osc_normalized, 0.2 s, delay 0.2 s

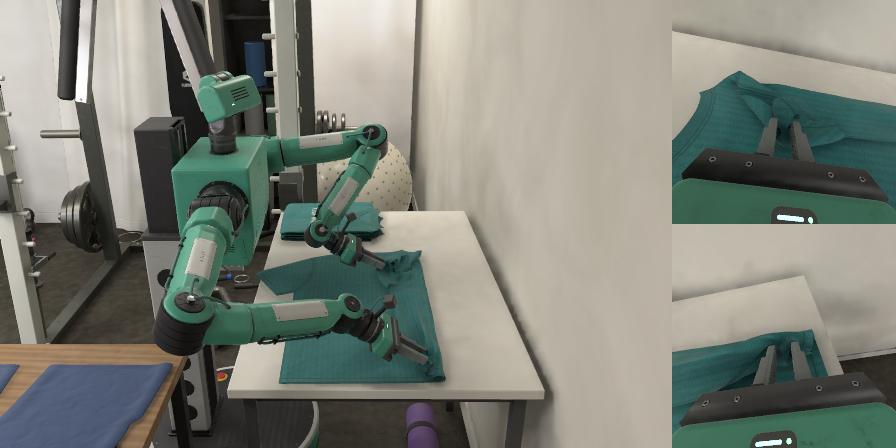R 566 -450 837, 85 0 -53, 0 -100 0, 22. L 490 12 841, 88 1 -47, 0 -100 -1, 20. Base. Camera 422 -1610 1657, -4 92 -39, 100 3 -2

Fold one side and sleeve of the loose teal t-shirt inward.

[-0.013, 0.000, -0.001, 0.001, -0.002, 0.000, 0.32, -0.009, -0.001, 0.001, 0.000, 0.000, 0.000, 0.31, 0.000, 0.000, 0.000]
